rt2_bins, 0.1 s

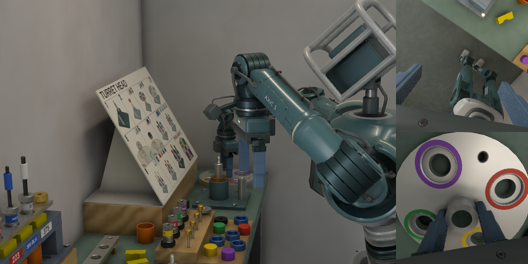R 458 -580 1017, 0 -1 -100, -49 87 -1, 40. L 279 320 1293, -1 0 -100, 34 -94 0, 110. Base. Camera 152 1551 1670, 18 -96 -23, -98 -18 -1

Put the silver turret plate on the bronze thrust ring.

0 128 131 138 128 128 128 185 128 128 128 128 128 128 0 128 128 128
